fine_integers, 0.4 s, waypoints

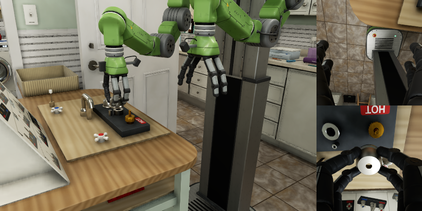R 508 -31 126, 0 0 -100, 11 99 0, 23, tips 19 -20 146, 18 19 146, -18 21 146, -18 -21 147. L 336 194 198, 0 0 -100, 0 -100 0, 126, tips 18 74 147, 18 -74 147, -18 -74 147, -18 74 147. Base. Camera 906 719 406, -58 -75 -34, -79 61 1
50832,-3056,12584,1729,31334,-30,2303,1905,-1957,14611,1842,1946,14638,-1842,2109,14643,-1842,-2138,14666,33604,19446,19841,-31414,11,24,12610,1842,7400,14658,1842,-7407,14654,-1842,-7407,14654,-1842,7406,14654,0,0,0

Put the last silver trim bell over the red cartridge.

46982,-942,10254,1669,31411,14,801,1818,-951,14297,1842,446,14038,-1842,309,13943,-1842,-338,14063,33628,19359,19855,-31407,11,-1,12610,1842,7399,14658,1842,-7407,14654,-1842,-7407,14654,-1842,7406,14654,-12,74,4
